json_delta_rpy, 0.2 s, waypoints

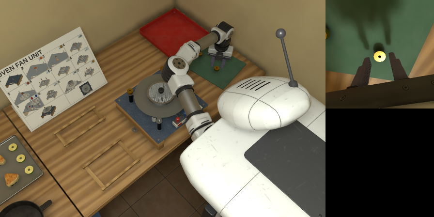R 640 -461 47, 0 0 -100, -83 -56 0, 38. Base. Camera -26 486 1311, 42 -37 -83, -66 -75 0

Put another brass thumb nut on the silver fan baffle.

{"arm": {"position": {"x": -0.8, "y": 0.7, "z": -13.0}, "rotation": {"roll": 0.0, "pitch": 0.0, "yaw": -0.1}}, "base": {"forward": 0.1, "left": -0.1, "turn_left": 0.0}}
